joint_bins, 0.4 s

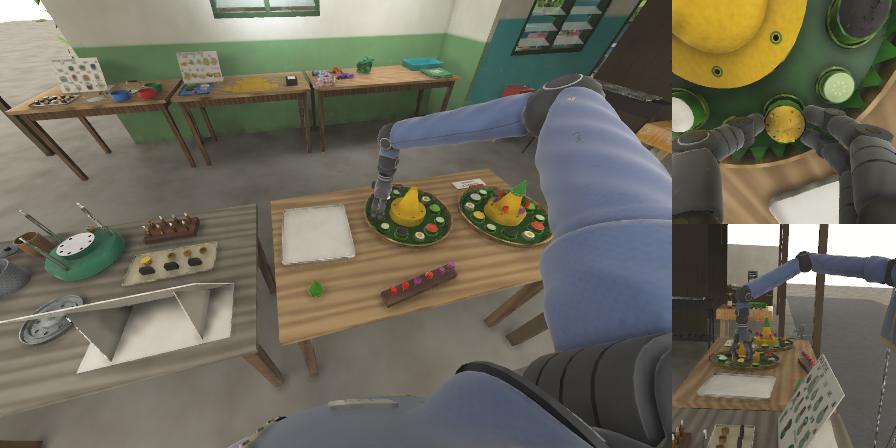R joints 98 42 -123 84 -63 8 -13, 841 -394 829, -1 0 -100, -82 57 0, 42, tips 0 -34 176, 15 32 177, -15 31 178. Torso joints 730. Base. Camera 132 -22 1549, 68 -16 -72, -23 -97 0

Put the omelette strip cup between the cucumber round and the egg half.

125 127 128 126 130 127 127 77 128 118 130 128 137 130 128 136 129 128 128 128 128
